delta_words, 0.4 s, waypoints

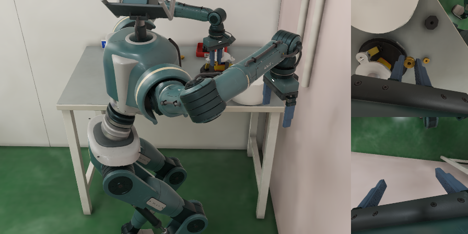R 275 662 970, 0 100 0, -29 0 96, 110. L 162 845 1633, 0 100 0, -87 0 -49, 24. Base. Camera 977, -1 57 82, 100 2 0

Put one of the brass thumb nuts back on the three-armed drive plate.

R right 0 L right 69 up 12 away 63 tipaway 1 ccw 16 close 9 B500500500
